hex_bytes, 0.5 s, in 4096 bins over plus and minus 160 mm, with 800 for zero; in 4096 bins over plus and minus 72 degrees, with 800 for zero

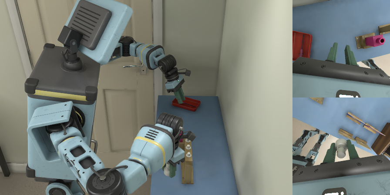R 56 852 812, -1 100 0, 58 0 -81, 32. L 154 913 1356, 35 91 -20, -50 0 -87, 23. Base. Camera 1931, -2 55 83, 100 3 0

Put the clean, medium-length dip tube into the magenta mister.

800800800800800800FFFAF3D1C86A7F670E807CAC800800800
